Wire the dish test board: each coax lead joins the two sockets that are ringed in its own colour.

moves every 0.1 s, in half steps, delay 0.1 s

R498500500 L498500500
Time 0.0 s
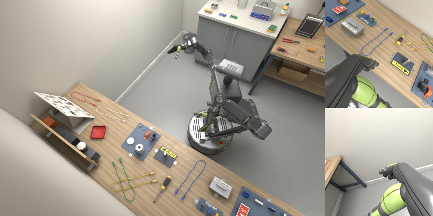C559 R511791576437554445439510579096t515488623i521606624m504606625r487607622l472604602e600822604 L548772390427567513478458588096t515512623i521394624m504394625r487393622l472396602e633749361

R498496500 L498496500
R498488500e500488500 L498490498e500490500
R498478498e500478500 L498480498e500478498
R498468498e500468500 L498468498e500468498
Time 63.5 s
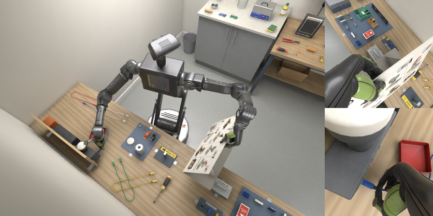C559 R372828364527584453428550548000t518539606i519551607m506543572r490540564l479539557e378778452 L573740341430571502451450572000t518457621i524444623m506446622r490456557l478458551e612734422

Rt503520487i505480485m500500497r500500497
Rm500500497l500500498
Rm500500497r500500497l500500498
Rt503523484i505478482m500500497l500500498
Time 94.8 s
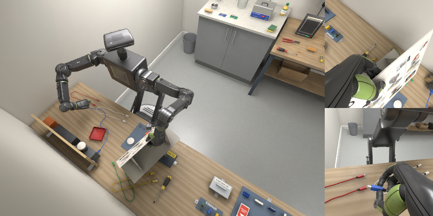C559 R327810455483590539594503534000t515537605i519558608m506545563r490543556l478541551e301747495 L470740346432571519470450581000t518457621i523443624m505447622r490456556l478458551e527733415

R487460472496580514500t506526481i505475480l501500501e482484544
R485466478498580514500
R484468480500578514500
R483468478502578514500t505523484i505477483m500500499l500501499
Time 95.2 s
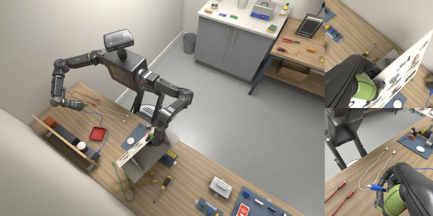C559 R326801449500590543596512475000t515538605i519558608m506545563r490543556l478541551e298743503 L470740346432571519470450581000t518457621i523443624m505447622r490456556l478458551e527734415

R485472478504578513500t505519487i504480486m500501498r500501498
R485476476506578513500t504515491i503483490e493478537
R485478478509580511500i503483489m500500499e495472536
R483482478509580511500t504519488i504480487m500499501r500499500e497470536
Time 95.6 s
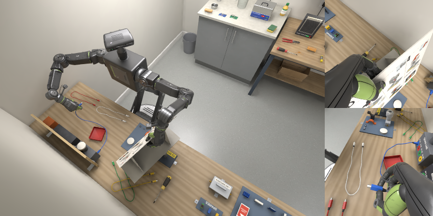C559 R323795443517589542565522427000t515537605i519558608m506546561r490544555l478542550e296739513 L470740346432571519470450581000t518457621i523443624m505447622r490456556l478458551e527733415

R484486480511580509500t505522485i505478484r500500501
R484488480513580508500t505525482i505475481
R482492480513580506500t505522485i505478483
R484498480514578504500t506525482i506475480
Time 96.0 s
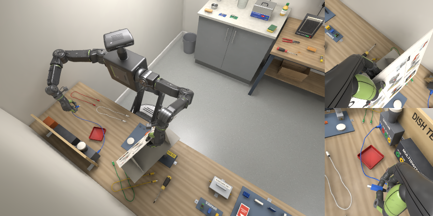C559 R320792438535587534512531406000t515538605i518558608m507545562r490544556l478542550e296734519 L470740346432571519470450581000t518457621i523443624m505447622r490456556l478458551e527733415

R484502480514580502500t506527479i506473477e503476504
R484508480512580498500t507529476i507471474e504474499
R484510480512580498500
R484518482513580496500
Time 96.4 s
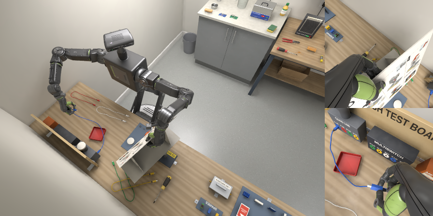C559 R317793432551584516459541418000t515538605i519559608m507545562r490544556l478542550e296729520 L470740346432571519470450581000t518457621i523443624m505447622r490456556l478458551e527733415

R486524482511580493500t506526480i506472477
R486530482509580491500t506528477i507470474e505488476
R486536482509580491500t506526480i506472477e503496474
R488542484507580489500t507528477i507470474
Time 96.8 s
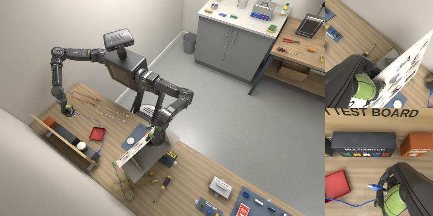C559 R315799426559580490424550457000t515539605i519559608m507545562r490544556l478542550e297726517 L470740346432571519470450581000t518457621i523443624m505447622r490456556l478458551e527733415

R490550485505580489500t506525480i506472477
R490558483503580488500t507528477i507470474e500534468
R490564483500580488500t506525480i506472477
R492570483498580488500
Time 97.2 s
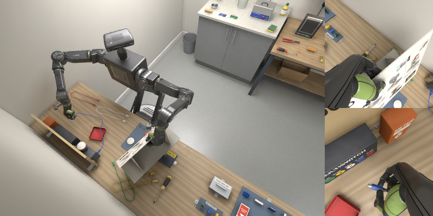C559 R312813420549575456421560513000t515539605i519559608m507545562r490544556l478542550e297733509 L470740346432571519470450581000t518457621i523443624m505447622r490456556l478458551e527733415

R494570483495576489500
R496562487495564489500t505523483i506475480m500500499r500500499e504552472
R495546491495550493500t504519487i505478484m500501498r500501498l500500499
R497524496497528496500t503515491i504481488
